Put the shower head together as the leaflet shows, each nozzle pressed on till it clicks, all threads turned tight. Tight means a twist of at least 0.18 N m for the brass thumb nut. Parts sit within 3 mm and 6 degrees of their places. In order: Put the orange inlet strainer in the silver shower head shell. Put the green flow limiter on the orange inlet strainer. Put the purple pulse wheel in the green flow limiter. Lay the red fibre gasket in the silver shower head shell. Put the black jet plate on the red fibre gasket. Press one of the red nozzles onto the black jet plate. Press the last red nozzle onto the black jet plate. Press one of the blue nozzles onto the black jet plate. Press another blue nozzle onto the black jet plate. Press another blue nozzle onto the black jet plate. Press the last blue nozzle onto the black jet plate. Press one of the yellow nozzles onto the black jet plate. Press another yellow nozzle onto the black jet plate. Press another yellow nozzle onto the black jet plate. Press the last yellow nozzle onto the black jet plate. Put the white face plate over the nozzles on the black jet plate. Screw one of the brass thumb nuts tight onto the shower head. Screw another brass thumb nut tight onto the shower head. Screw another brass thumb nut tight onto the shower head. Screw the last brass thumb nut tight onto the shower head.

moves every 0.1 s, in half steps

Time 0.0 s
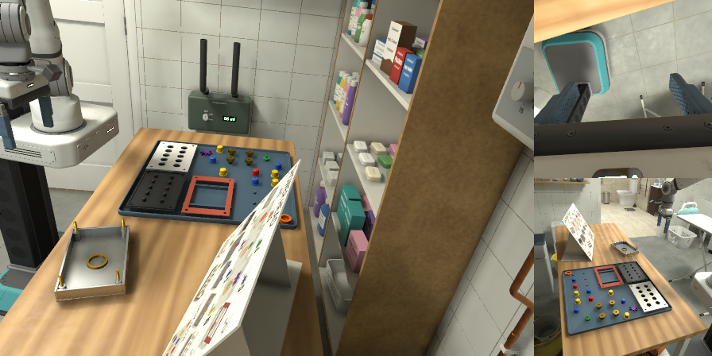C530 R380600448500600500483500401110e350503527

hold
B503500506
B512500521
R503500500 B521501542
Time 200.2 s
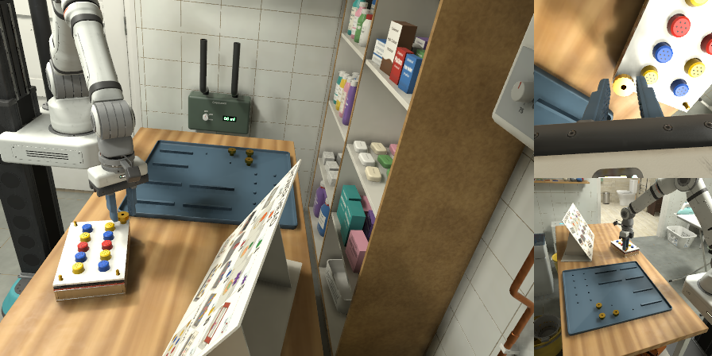C530 R432637432500600500435500424031e391524495

R498500501500386500500
R500500500500386500500
R500500500500386500500
R500500500500386500500
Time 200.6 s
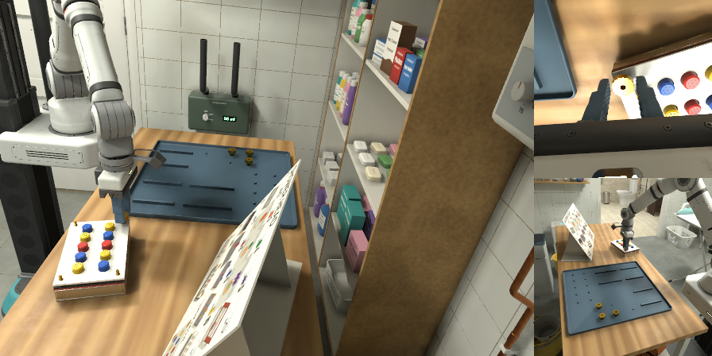C530 R432637432500600500512500401031e391525495

R500498500500386500500
R500498500500394500500
R500500500499432498500
hold
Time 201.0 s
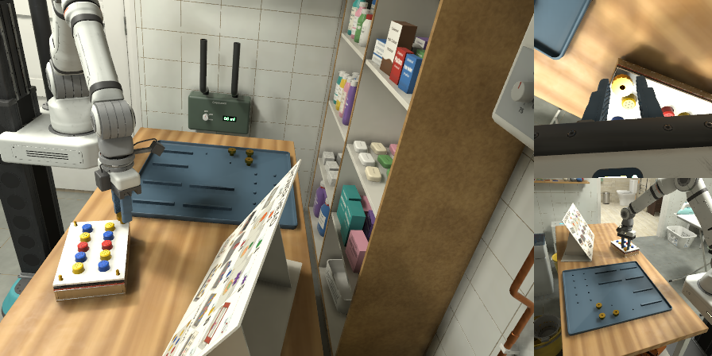C530 R432637432500600500567500425031e391524495

R500500500500496500500
hold
R500500500
R498500501500500500487
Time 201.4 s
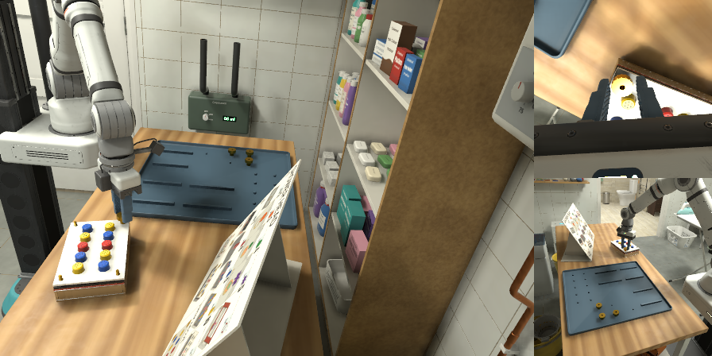C530 R432637432500600500567500426031e391524495

hold
R500498500
hold
hold
hold
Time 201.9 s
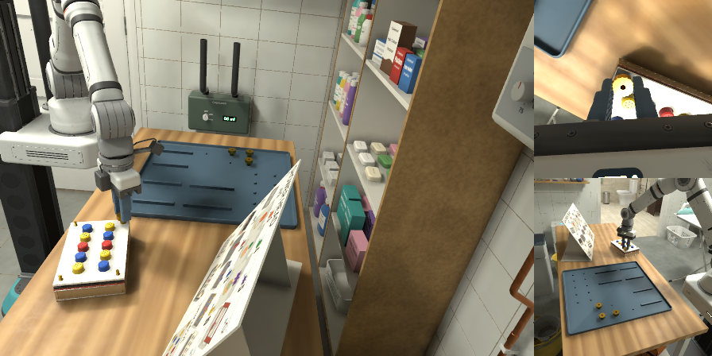C530 R432637432500600500567500426023e391524495

R500498500500504500500
R500498500500518500500
R500498500500536500500
R500498500500568500500
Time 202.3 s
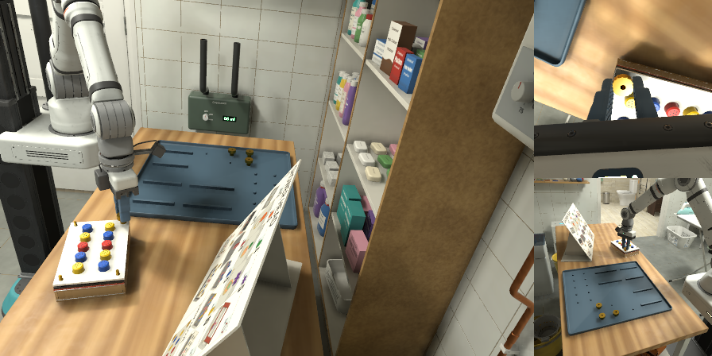C530 R432637432500600500552500415023e391524495

R500498500500596500500
R500498500500608500500
R500498500500612500500
R500498500500612500500
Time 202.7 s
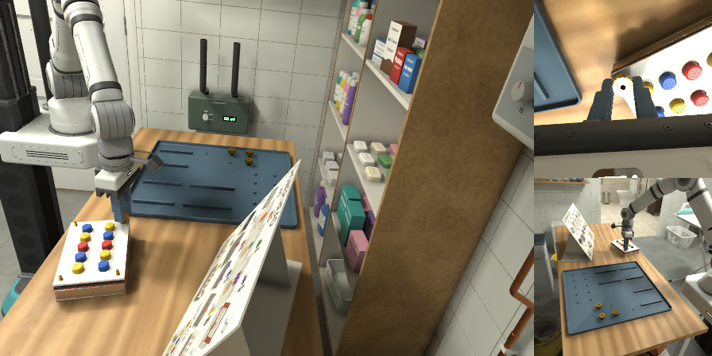C530 R432637432500600500476500403023e391524495

R500498500500612500500
R500498500500612500500
R500498500500614500500
R500498500500614500500
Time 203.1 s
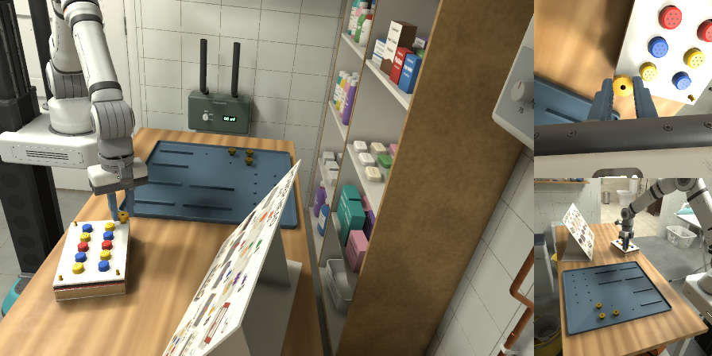C530 R432637432500600500413500451023e391524495

R501498502500612500500
R501498502500612500500
R501498502500612500500
R501498502500612500500
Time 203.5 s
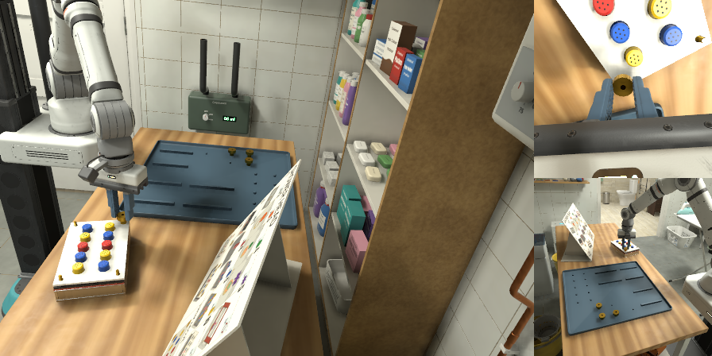C530 R432637432500600500405500530023e391524495

R501498502500614500500
R501498502500614500500
R503498501500606500500
R502498499500570500500
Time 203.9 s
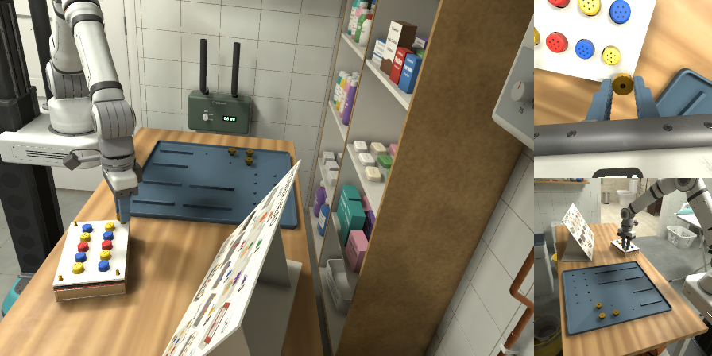C530 R432637432499600500451500587025e391524495

hold
R499498498499506498500
hold
hold
R500498500500500500510
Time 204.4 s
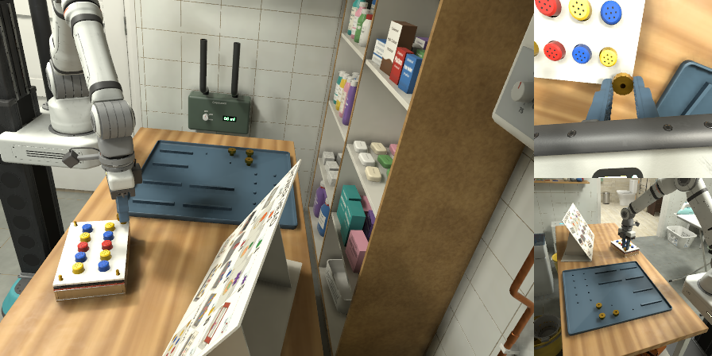C530 R432637432500600500456500590025e391524495

hold
hold
hold
hold
hold
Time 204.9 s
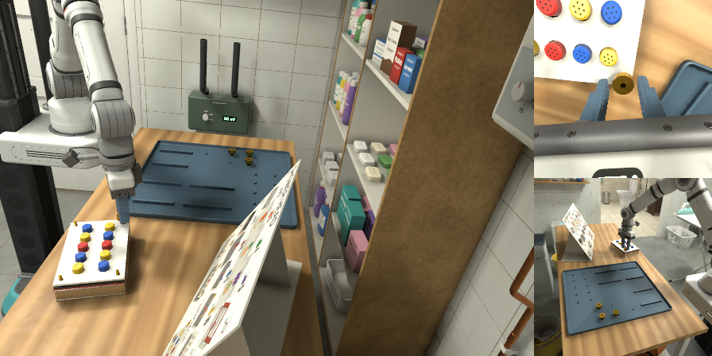C530 R432637432500600500456500590035e391524495

R504470507500496500500
R512444518500488500500
R531442547500470500500
R548464574500452500500
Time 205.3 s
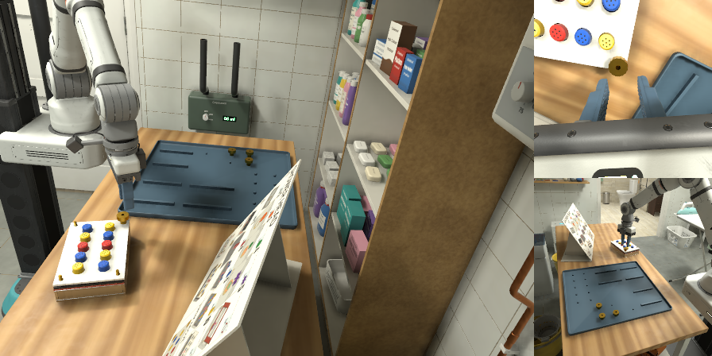C530 R435628436500600500447500585035e390520501

R559480589500444500500
R561488592500442500500
R560496590500442500500
R562500589500442500500
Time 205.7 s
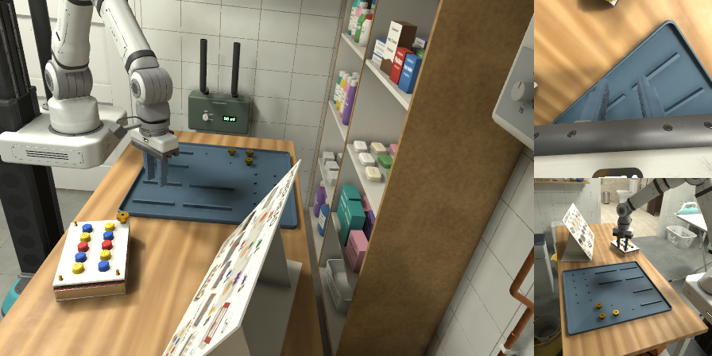C530 R448625455500600499417500556035e394516511

R561502592502442499500
R561504592502442499500
R560506590500442500500
R562508589500444500500
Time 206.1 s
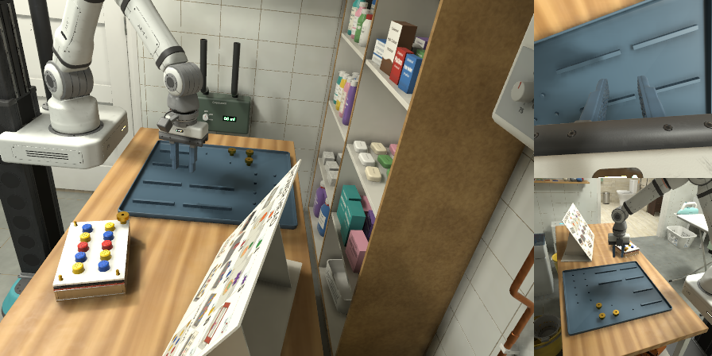C530 R460626475500600499401500516035e399515520

R560508590502444499500
R560510590502442499500
R560510590500442500500
R561512592500442500500
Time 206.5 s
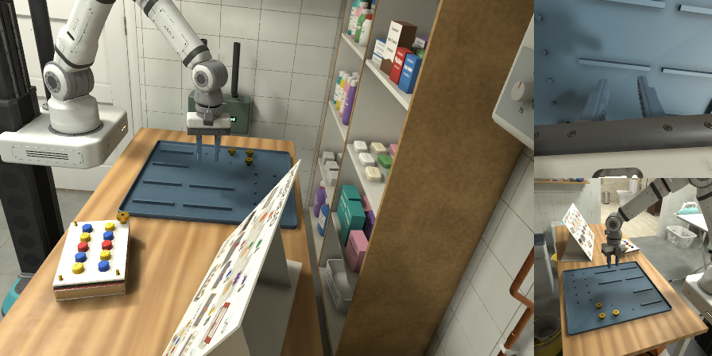C530 R473628494500600499403500474035e405516527

R560514590500444500500
R559514589502444499500
R560514590502442499500
R560516590500442500500
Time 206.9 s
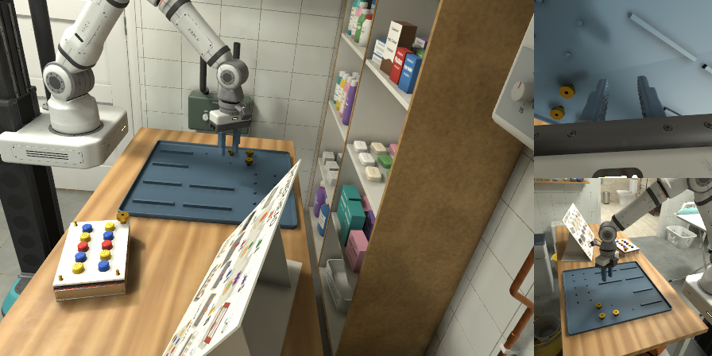C530 R486631513500600500422500437035e413519534

R559518589500444500500
R556522583502446499500
R548524569502452499500
R537522555500462500500
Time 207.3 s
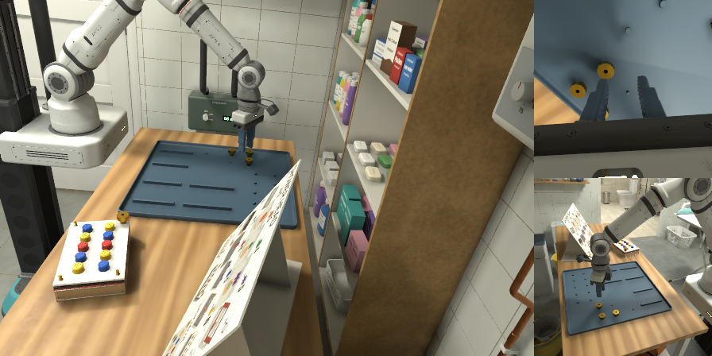C530 R497636530500600500453500412035e421525541

R520512532500480500500
R506504510
R499498498502500499500
hold
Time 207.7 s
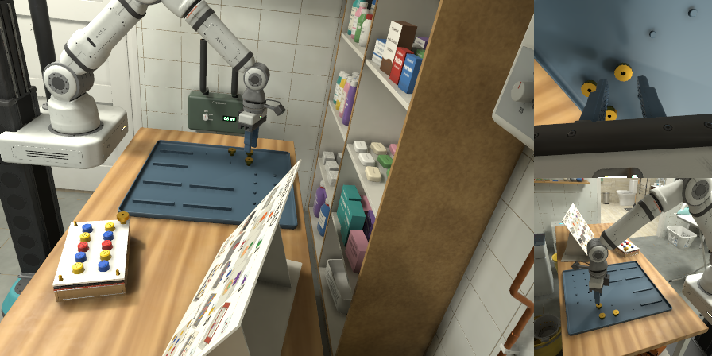C530 R500638534500600500461500408035e424526543

R500500500
R500504500
R498522501
R497542499
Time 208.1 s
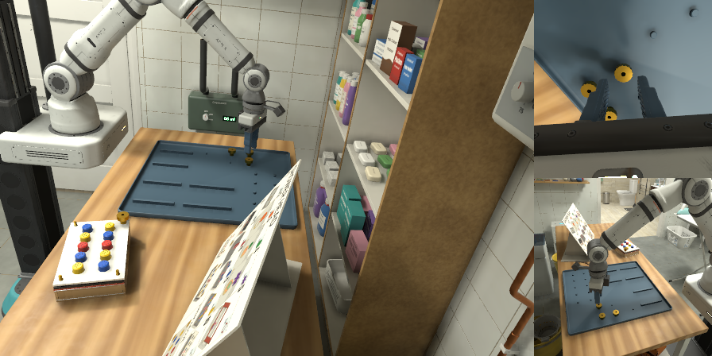C530 R500639534500600500461500408035e424527543

R500546500
R500536500
R498522501
R497514499
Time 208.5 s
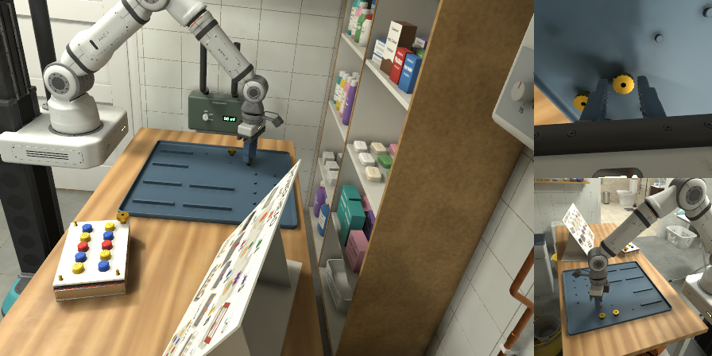C530 R500647534500600500461500408035e428530543

R500508500
R500502500
hold
hold
R500500500500500500484
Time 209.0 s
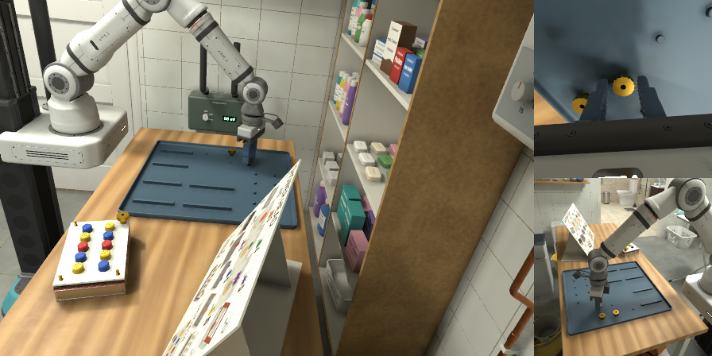C530 R500648534500600500461500408035e428531543

R500500500
hold
hold
hold
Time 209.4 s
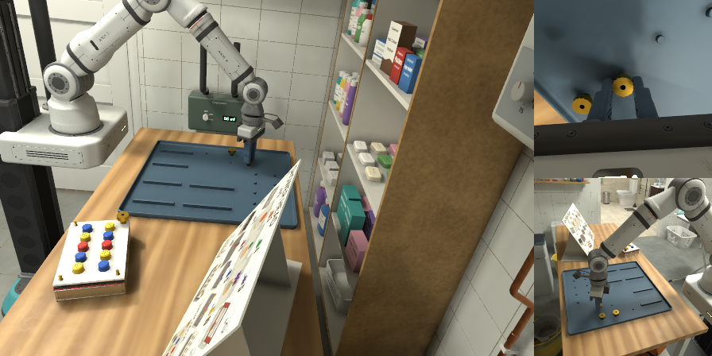C530 R500648534500600500461500408023e428531543

hold
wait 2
R499464498
R495434491500496500500
R478432460500484500500
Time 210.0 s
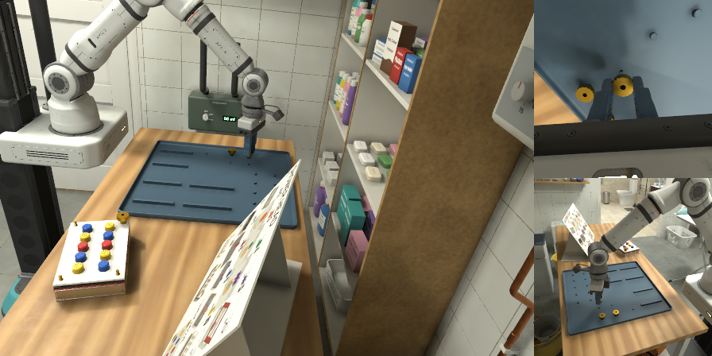C530 R499640533500600500463500407023e425528543

R459456427500472500500
R449472409500464500500
R447478406500460500500
R446482404498460501500
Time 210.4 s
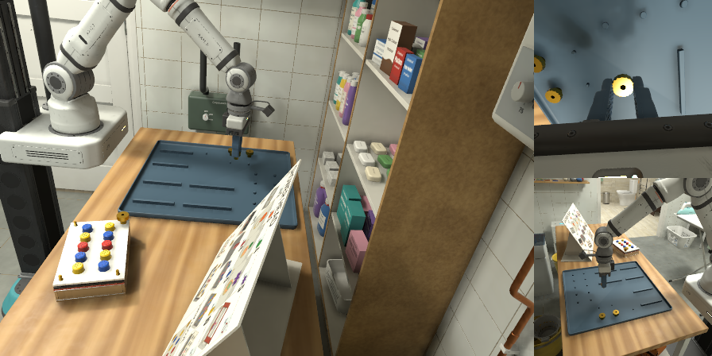C530 R489634514501600501489501401023e416522535

R445486402498460501500
R446486404498460501500
R446486404500458500500
R446488404500458500500
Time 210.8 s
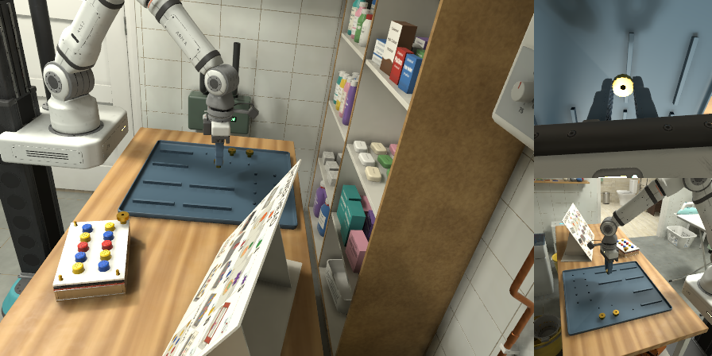C530 R477631493501600501519501402023e409519527

R446490404498460501500
R446490404498460501500
R446490404498460501500
R445490402500458500500
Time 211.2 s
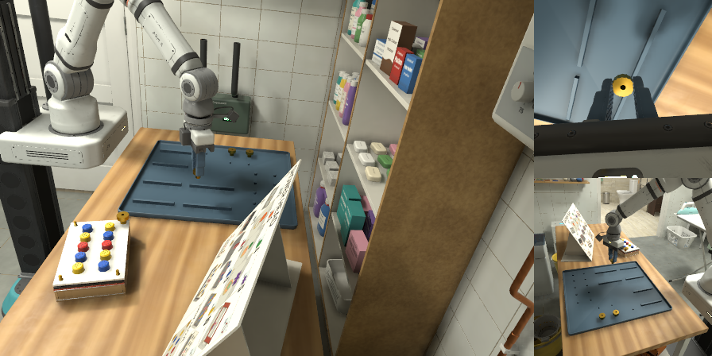C530 R466629473500600500546500411023e404518518

R446490404500458500500
R446490404498460501500
R446492404498460501500
R446492404498460501500
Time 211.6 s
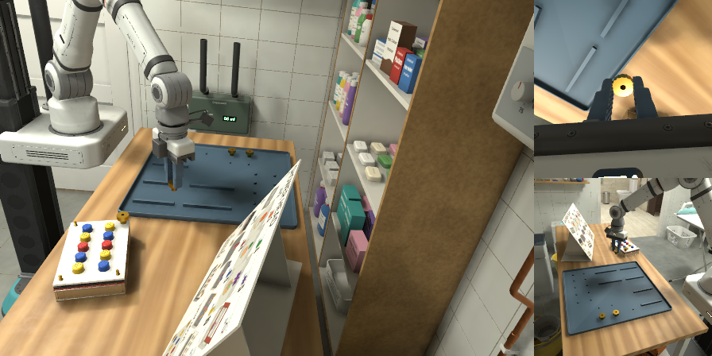C530 R455627453500600500570500429023e399519509

R446494404500458500500
R448494403500458500500
R445494402500460500500
R445494402498460501500
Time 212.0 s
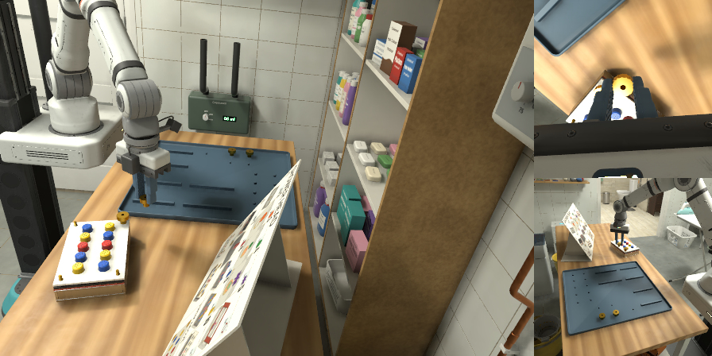C530 R443626432500600501588500453023e395524499

R446494404498460501500
R446494404498458501500
R446496404500458500500
R446496404499460498500
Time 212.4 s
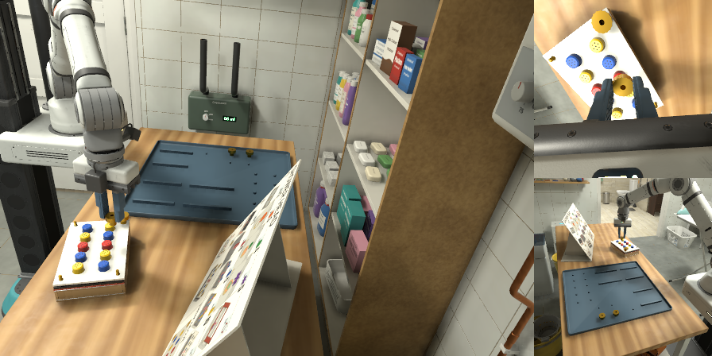C530 R432625412500600501598500481023e391530488

R448498403499460498500
R447498406498460501500
R449502409498462501500
R456506421500466500500
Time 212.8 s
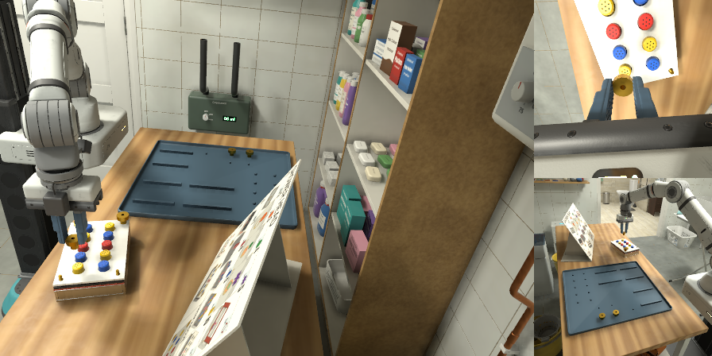C530 R421625392500600500600500509023e387541476

R465508437500474500500
R480506465500484500500
hold
hold
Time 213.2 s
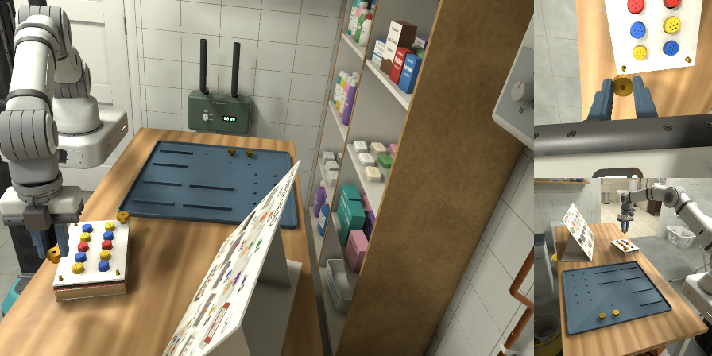C530 R418626386500600500598500519023e385548470

hold
R502516499
R503530496498502501500
R502534499
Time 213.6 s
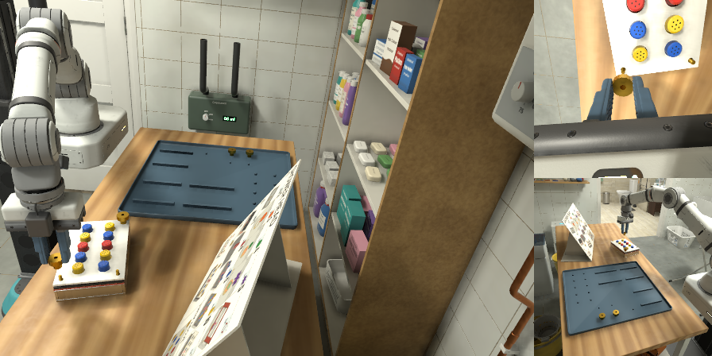C530 R418630385500600500598500519023e386549470

R500528500
R498522501
R500520500
R500518500
